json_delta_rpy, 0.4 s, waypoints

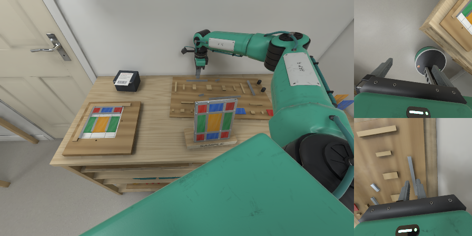R 699 -488 53, 0 0 -100, 89 -46 0, 18. L 384 401 274, 0 0 -100, 0 -100 0, 110. Base. Head -28 52. Camera 121 -35 547, 54 -29 -79, -47 -88 0

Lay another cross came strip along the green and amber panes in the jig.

{"right": {"position": {"x": 0.5, "y": -1.5, "z": -30.6}, "rotation": {"roll": 0.0, "pitch": 0.0, "yaw": 0.1}}, "left": {"position": {"x": 0.1, "y": -0.3, "z": 0.1}}}
